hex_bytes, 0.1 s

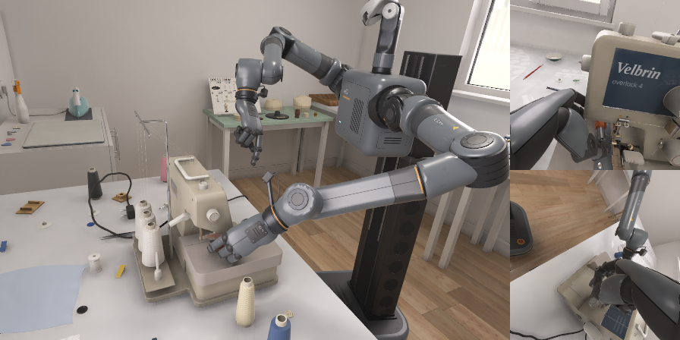R -25 312 910, -42 91 7, 52 30 -80, 0, tips 35 77 95, 30 110 121, 6 40 65, -13 38 60. L -42 463 646, -42 73 53, 68 -14 72, 30, tips 17 -14 124, 26 -79 125, 6 -44 75, -13 -40 67. Base. Camera 1312, 2 38 92, 100 -6 0

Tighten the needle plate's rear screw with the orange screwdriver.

800800800800800800FFF80080080080080080080080080080080080080A801810800800800AEC800800800800800800800800800800800800800800800
